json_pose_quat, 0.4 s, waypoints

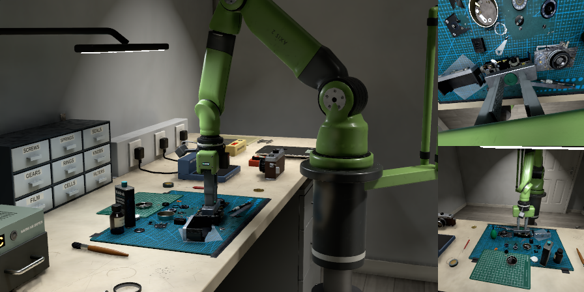R 290 167 40, 0 0 -100, 81 -59 0, 30. Camera -933 726 432, 89 -42 -18, -43 -90 -1
{"arm": {"position": [0.290, 0.167, 0.040], "rotation": [0.001, 0.890, 0.455, 0.000], "gripper": 0.030}}

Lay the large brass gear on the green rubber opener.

{"arm": {"position": [0.317, 0.133, 0.062]}}
